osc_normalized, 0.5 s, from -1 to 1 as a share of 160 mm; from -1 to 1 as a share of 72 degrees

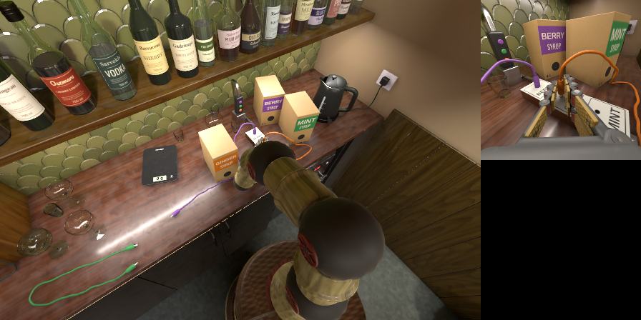R 676 -147 72, 76 -63 -17, -64 -77 2, 14. Base. Camera 45 171 928, 54 -17 -83, -29 -96 0

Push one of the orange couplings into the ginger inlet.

[-0.003, 0.001, -0.108, 0.012, 0.015, 0.004, 0.99, -0.001, -0.001, -0.001]
